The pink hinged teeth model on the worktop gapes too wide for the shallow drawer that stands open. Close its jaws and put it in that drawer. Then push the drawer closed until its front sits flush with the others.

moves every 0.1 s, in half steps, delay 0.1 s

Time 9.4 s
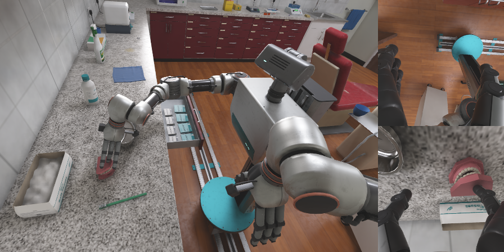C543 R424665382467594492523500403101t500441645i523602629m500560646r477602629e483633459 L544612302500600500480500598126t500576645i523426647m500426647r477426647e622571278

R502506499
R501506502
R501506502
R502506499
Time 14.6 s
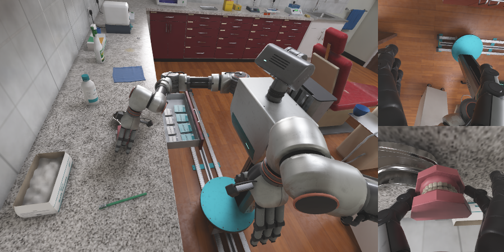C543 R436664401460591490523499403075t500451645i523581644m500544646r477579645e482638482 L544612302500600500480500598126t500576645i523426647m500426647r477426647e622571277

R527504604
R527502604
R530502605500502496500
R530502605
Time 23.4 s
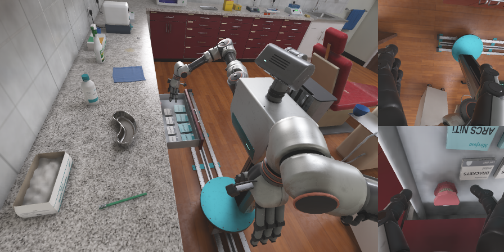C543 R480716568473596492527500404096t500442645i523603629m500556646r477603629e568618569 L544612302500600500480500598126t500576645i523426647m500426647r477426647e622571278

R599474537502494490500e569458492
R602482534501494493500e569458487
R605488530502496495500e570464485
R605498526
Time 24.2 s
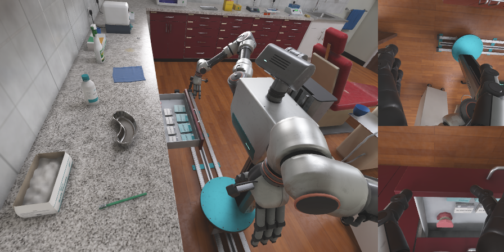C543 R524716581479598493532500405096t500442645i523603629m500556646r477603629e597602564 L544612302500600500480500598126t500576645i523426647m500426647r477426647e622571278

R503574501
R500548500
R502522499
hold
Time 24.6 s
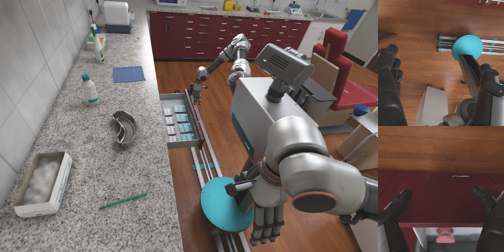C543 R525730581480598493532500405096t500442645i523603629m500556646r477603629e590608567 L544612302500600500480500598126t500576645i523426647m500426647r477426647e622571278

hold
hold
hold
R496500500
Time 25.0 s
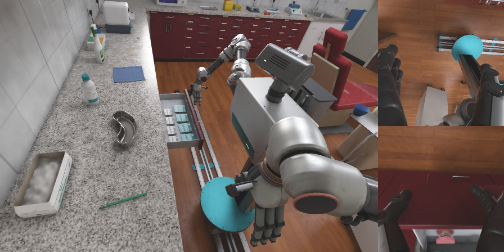C543 R525730581480598493532500405096t500442645i523603629m500556646r477603629e589608567 L544612302500600500480500598126t500576645i523426647m500426647r477426647e622571278

R478502495e493512503
R456504490
R437504488499500503500
R423504485497500508500
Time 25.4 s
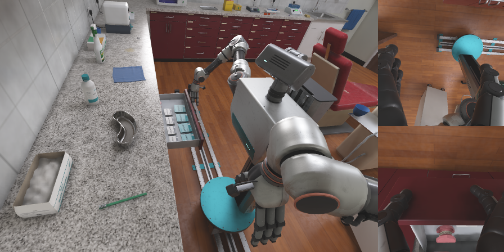C543 R519731580480598493532500405095t500442645i523603629m500556646r477603629e587610568 L544612302500600500480500598126t500576645i523426647m500426647r477426647e622571278

R405504481495500513500
R395504479496502515500
R391502476495502518500
R391500476495500518500
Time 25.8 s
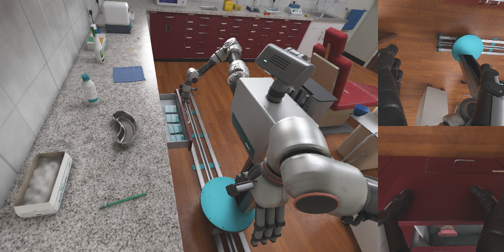C543 R498731575471595491530500405095t500443645i523603629m500556646r477603629e578616569 L544612302500600500480500598126t500576645i523426647m500426647r477426647e622571278

R392500478495500518500t500499501
R394500477495500518500
R395500479495502518500
R395500479495502518500
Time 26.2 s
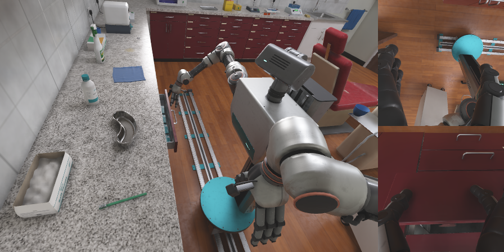C543 R475731570459590487529500404095t500442645i523603629m500556646r477603629e566623570 L544612302500600500480500598126t500576645i523426647m500426647r477426647e622571278

R402500480497500517500
R410500482499500516500
R431500486498500510500
R453500489500500504500t500499499
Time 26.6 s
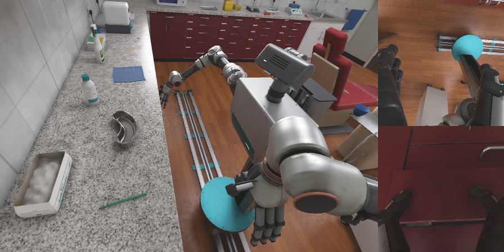C543 R454732566449585485527500404096t500442646i523603629m500556646r477603629e554630568 L544612302500600500480500598126t500576645i523426647m500426647r477426647e622571278

R466500494
R473500495t500500499
R483500497
hold
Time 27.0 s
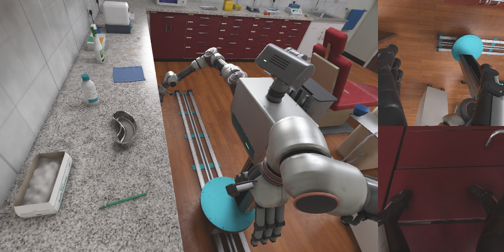C543 R447731564448584485527500404096t500442645i523603629m500556646r477603629e548633566 L544612302500600500480500598126t500576645i523426647m500426647r477426647e622571278

hold
hold
hold
R517492503
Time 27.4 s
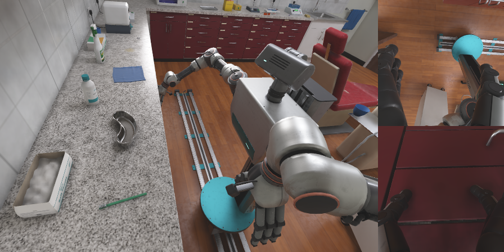C543 R446731565448584485527500404096t500442645i523603629m500556646r477603629e547634566 L544612302500600500480500598126t500576645i523426647m500426647r477426647e622571278

R536482507
R556472511
R569466514e567468515 Le502500499
R571466515
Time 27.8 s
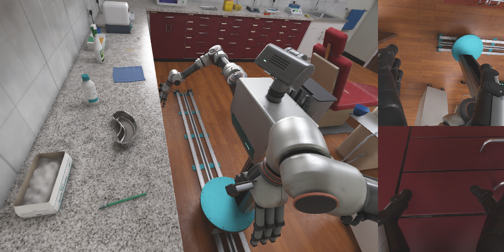C543 R456727567448584486527501404096t500442645i523603629m500556646r477603629e554629568 L544612302500600500480500598126t500576645i523426647m500426647r477426647e622571278

R565470512
R551478509
R532484507
R515492504
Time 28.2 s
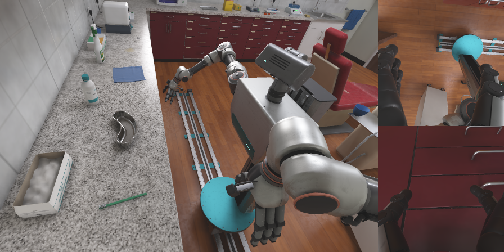C543 R469721569447584486527501404096t500442645i523603629m500556646r477603629e568623570 L544612302500600500480500598126t500576645i523426647m500426647r477426647e622571278

hold
hold
hold
hold
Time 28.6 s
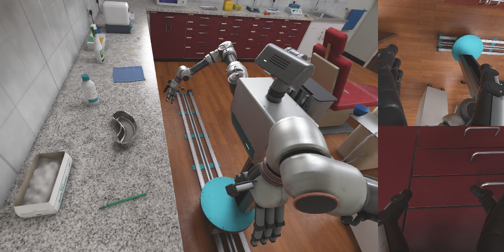C543 R470720569448584485527500404096t500442645i523603629m500556646r477603629e570622570 L544612302500600500480500598126t500576645i523426647m500426647r477426647e622571278

hold
hold
hold
hold
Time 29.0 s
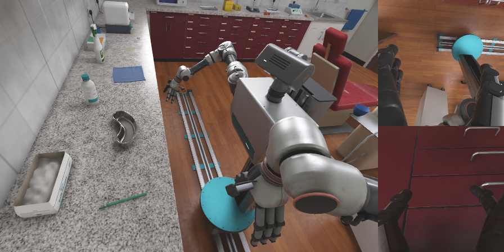C543 R470720569448584485527500404096t500442645i523603629m500556646r477603629e570622570 L544612302500600500480500598126t500576645i523426647m500426647r477426647e622571278

hold
hold
hold
hold
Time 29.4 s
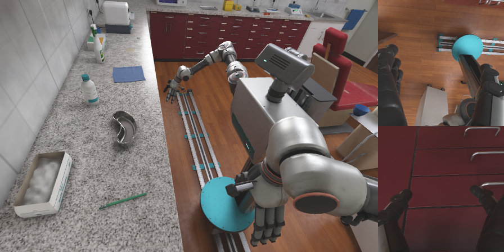C543 R470720569448584485527500404096t500442645i523603629m500556646r477603629e570622570 L544612302500600500480500598126t500576645i523426647m500426647r477426647e622571278

done
